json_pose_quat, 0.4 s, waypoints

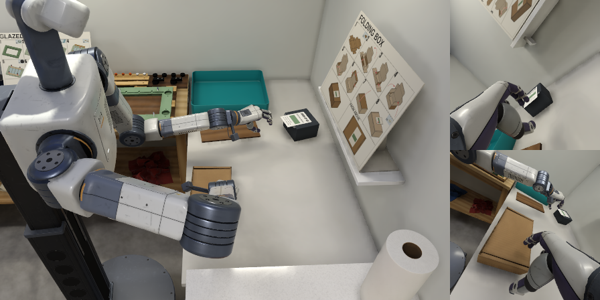R 420 -50 918, -10 4 -99, 33 95 1, 88, tips 15 -4 124, 24 98 126, 7 98 126, -10 40 66, -22 39 59. L 659 338 910, 57 24 -78, -78 -12 -61, 41, tips 15 -18 125, 24 -75 125, 6 -75 125, -10 -40 66, -21 -39 60. Base. Camera 328 -779 1854, 11 72 -68, 99 -15 1
{"right": {"position": [0.420, -0.050, 0.918], "rotation": [0.051, -0.165, -0.985, -0.012], "gripper": 0.088, "thumb": [0.015, -0.004, 0.124], "index": [0.024, 0.098, 0.126], "middle": [0.007, 0.098, 0.126], "ring": [-0.010, 0.040, 0.066], "little": [-0.022, 0.039, 0.059]}, "left": {"position": [0.659, 0.338, 0.910], "rotation": [0.290, -0.732, 0.597, -0.153], "gripper": 0.041, "thumb": [0.015, -0.018, 0.125], "index": [0.024, -0.075, 0.125], "middle": [0.006, -0.075, 0.125], "ring": [-0.010, -0.040, 0.066], "little": [-0.021, -0.039, 0.060]}, "base": [0.000, 0.000, 0.000]}

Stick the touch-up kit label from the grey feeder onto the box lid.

{"right": {"position": [0.426, -0.064, 0.920], "rotation": [0.042, -0.096, -0.994, -0.007], "thumb": [0.016, -0.004, 0.125], "index": [0.024, 0.098, 0.125], "ring": [-0.010, 0.041, 0.065], "little": [-0.021, 0.039, 0.059]}, "left": {"position": [0.669, 0.354, 0.909], "rotation": [0.364, -0.741, 0.548, -0.133], "gripper": 0.042, "index": [0.024, -0.076, 0.125], "little": [-0.021, -0.039, 0.059]}}
